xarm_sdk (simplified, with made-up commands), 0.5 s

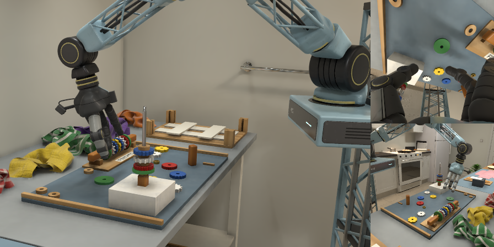R 728 124 903, -27 0 -96, 7 -100 -2, 64, tips 0 -45 170, 30 123 159, 0 42 171, -30 124 157. Camera 495 1294 1243, 1 -98 -22, -100 -2 4
arm.set_servo_cartesian([728.2, 123.9, 903.4, -179.1, 15.8, 4.2])
arm.set_gripper_position(357)
arm.move_thumb(0.0, -45.3, 170.0)
arm.move_index(30.3, 122.8, 158.8)
arm.move_middle(0.0, 41.9, 170.8)
arm.move_ring(-30.3, 124.3, 157.4)

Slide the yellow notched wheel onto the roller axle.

arm.set_servo_cartesian([628.6, 85.0, 855.4, -179.7, 2.6, 17.8])
arm.set_gripper_position(347)
arm.move_thumb(0.0, -43.5, 168.7)
arm.move_index(30.3, 125.3, 156.3)
arm.move_middle(0.0, 41.5, 170.7)
arm.move_ring(-30.3, 124.3, 157.0)
